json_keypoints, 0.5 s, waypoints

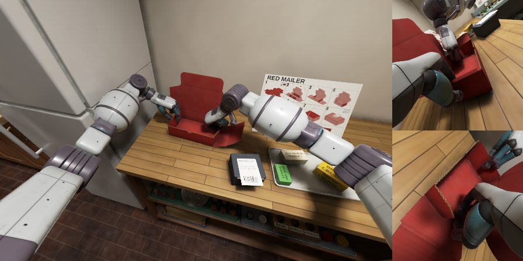R 776 -137 28, 21 -33 -92, 33 91 -25, 0, tips 25 44 133, 29 65 135, 9 56 78. L 838 99 53, 1 -28 -96, 18 95 -27, 0, tips 23 -49 152, 25 -74 154, 9 -56 79. Base. Head -2 44. Camera 194 -2 594, 71 -2 -70, -3 -100 0
{"right": {"points": [751.0, -96.6, 138.2, 772.3, -145.7, 30.3, 779.0, -127.5, 25.2], "thumb": [25.3, 44.2, 132.9], "index": [29.1, 65.4, 134.6], "middle": [8.8, 55.5, 78.3]}, "left": {"points": [836.6, 131.9, 168.1, 839.4, 108.2, 50.0, 835.8, 89.3, 55.5], "thumb": [22.8, -48.8, 151.6], "index": [25.0, -74.3, 153.8], "middle": [8.8, -56.1, 78.9]}, "base": [0.0, 0.0, 0.000], "head": [-0.029, 0.776]}

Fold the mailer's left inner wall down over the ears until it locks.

{"right": {"points": [751.8, -97.3, 136.1, 773.0, -148.1, 29.0, 779.6, -130.0, 23.6], "thumb": [29.9, 59.1, 125.8], "index": [30.3, 52.3, 126.7], "middle": [8.8, 55.5, 78.8]}, "left": {"points": [821.7, 92.4, 170.0, 837.4, 102.6, 51.0, 833.5, 83.0, 50.5], "thumb": [26.8, -68.1, 144.0], "index": [27.8, -54.0, 145.5], "middle": [8.8, -55.6, 78.9]}, "base": [-0.1, -0.1, -0.001]}
